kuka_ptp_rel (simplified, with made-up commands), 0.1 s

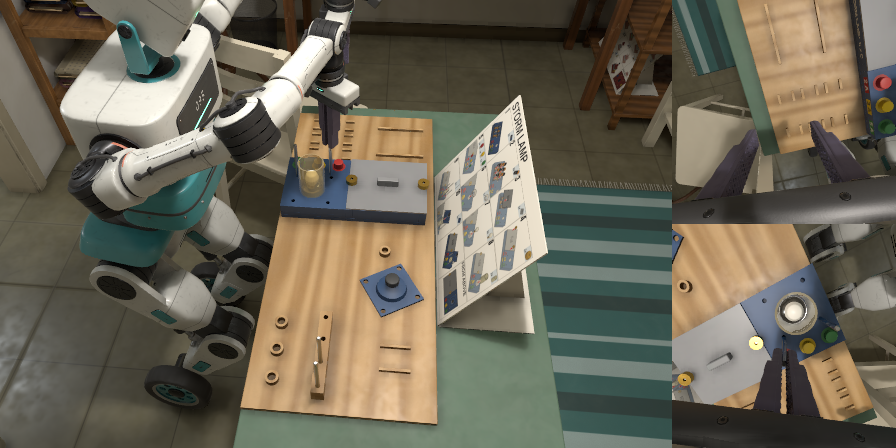R joints 118 -3 -98 81 -61 86 21, 392 88 169, 0 0 -100, -86 51 0, 6. L joints 132 69 -110 115 111 -101 45, 371 330 188, 0 0 -100, 0 -100 0, 71. Torso joints 255. Base. Camera 604 -866 1049, -13 63 -77, 98 19 -2

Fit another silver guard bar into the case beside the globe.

R: PTP_REL {A1 -0.21, A2 -0.11, A3 -0.15, A4 0.01, A5 -0.16, A6 -0.21, A7 0.05}
R: GRIP(0.3)
